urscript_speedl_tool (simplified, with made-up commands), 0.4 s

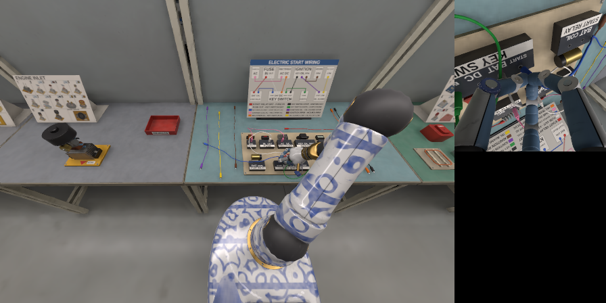R 293 694 435, -41 84 35, -65 -54 54, 1, tips 0 -10 145, 8 -1 142, -4 6 143. Base. Head 0 55. Camera 771, 0 82 57, 100 0 0

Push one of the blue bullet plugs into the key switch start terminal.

speedl(in_tool([-0.003, -0.007, -0.005, 0.05, 0.00, 0.00]), a=5)
rq_move(255)
set_thumb([0.000, 0.000, 0.000])
set_index([0.001, -0.002, -0.001])
set_middle([0.000, 0.000, 0.000])
set_base([0.000, 0.000, 0.000])
set_head([0.00, 0.00])
